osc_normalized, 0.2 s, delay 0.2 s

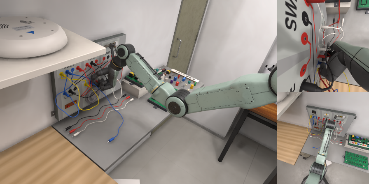R 648 514 180, 7 87 -48, 22 -48 -85, 0, tips 22 43 128, 25 69 131, 8 52 84, -14 50 73. Base. Camera -302 610 790, 78 -29 -55, -26 -96 13

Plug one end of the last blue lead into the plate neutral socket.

[-0.086, -0.247, 0.106, 0.009, -0.088, 0.080, 0.83, 0.003, 0.029, -0.004, -0.006, 0.017, -0.005, 0.000, 0.000, 0.000, 0.000, 0.000, 0.000, 0.000, 0.000, -0.002]
